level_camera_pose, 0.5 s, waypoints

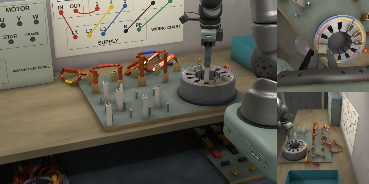R 226 567 1464, 0 100 0, 19 0 98, 22. Base. Camera 1532, -1 42 91, 100 2 0
R556642616500600500519500598022 B500500500

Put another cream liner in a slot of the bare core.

R556643616500600500519500598020
